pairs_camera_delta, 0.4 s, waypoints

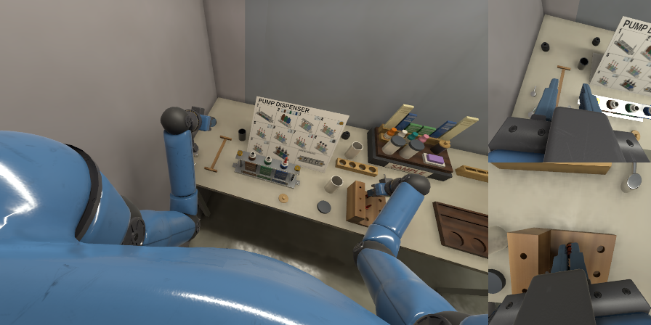R 576 139 844, 1 28 96, 100 5 -2, 8. L -141 -159 723, 19 -21 96, 96 23 -15, 38. Base. Head 18 58. Camera 1653, 0 -53 -85

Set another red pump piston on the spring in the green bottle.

R: position x=-25 y=-51 z=-71 rotation rx=-0.3 ry=+0.0 rz=+0.0 grip=-3 | L: position x=+0 y=+0 z=+0 | base forward=+0 left=+0 turn_left=+0.0 | head pan=-0.1 tilt=+0.0
